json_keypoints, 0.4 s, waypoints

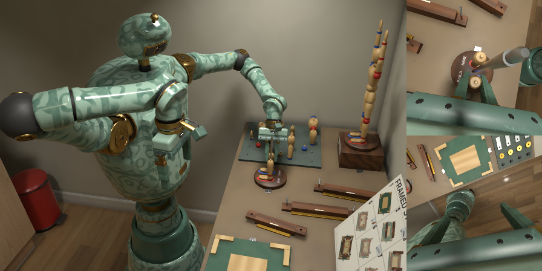R 299 -288 407, 0 0 -100, -1 -100 0, 110. L 422 239 91, 7 -45 -89, -99 -17 1, 23. Base. Camera 665 -896 953, -36 76 -54, 92 38 -7
{"right": {"points": [298.8, -288.5, 526.9, 299.1, -223.3, 407.0, 298.2, -353.3, 406.9]}, "left": {"points": [413.9, 292.9, 197.8, 400.3, 235.1, 91.3, 443.2, 242.3, 90.8]}, "base": [0.0, 0.0, 0.000]}

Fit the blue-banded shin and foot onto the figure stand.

{"right": {"points": [298.6, -288.6, 526.9, 299.0, -223.4, 407.0, 298.0, -353.4, 406.8]}, "left": {"points": [413.7, 292.8, 191.3, 411.4, 236.9, 84.6, 431.4, 240.3, 84.4]}, "base": [0.1, 0.0, 0.000]}
